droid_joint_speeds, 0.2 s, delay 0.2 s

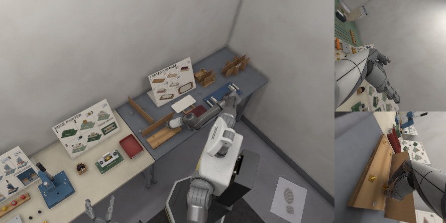R joints -3 67 -51 124 -21 -39 37, 449 -333 40, 43 -33 -84, 68 73 7, 8, tips 16 33 134, 17 67 136, 7 48 79, -11 44 71. L joints -20 56 29 134 64 -18 103, 508 451 488, 57 -81 17, -82 -57 2, 104, tips 9 10 133, 25 -112 135, 7 -113 135, -11 -113 131. Torso joints 806. Base. Camera 141 593 1735, 19 -51 -84, -91 -41 4

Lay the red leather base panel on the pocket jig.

[-0.18, 0.26, 0.16, 0.20, 0.01, 0.06, 0.09, 0.93, 0.000, 0.000, 0.000, 0.000, 0.000, 0.000, 0.000, 0.000, 0.000, 0.000, 0.000, 0.000, 0.00, 0.00, 0.00, 0.01, 0.00, 0.00, 0.00, 0.00, 0.000, 0.000, 0.000, 0.000, 0.000, 0.000, 0.000, 0.000, 0.000, 0.000, 0.000, 0.000, 0.000, 0.000, 0.000, 0.00]
